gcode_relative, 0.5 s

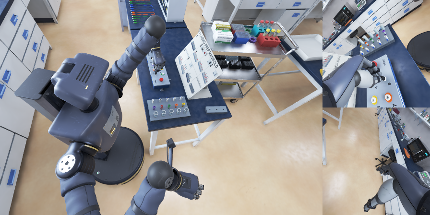R 484 -201 1034, 0 0 -100, 100 0 0, 96, tips 15 -12 123, 21 106 124, 4 106 125, -13 107 122, -28 104 102. L 250 492 901, 0 0 -100, -56 83 0, 0, tips 15 -41 125, 24 -53 125, 7 -52 126, -10 -41 66, -22 -39 60. Base. Camera 349 -263 1663, -1 51 -86, 98 17 9

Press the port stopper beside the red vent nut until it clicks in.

T2 G91 G1 X0.3 Y0.1 Z-6.3
T2 M100 (thumb) 1.9 -15.1 -6.0
T2 M100 (index) -2.3 5.0 -2.7
T2 M100 (middle) -1.1 7.7 -3.4
T2 M100 (ring) 0.0 -0.4 -3.6
T2 M100 (little) 0.9 -1.0 -4.2
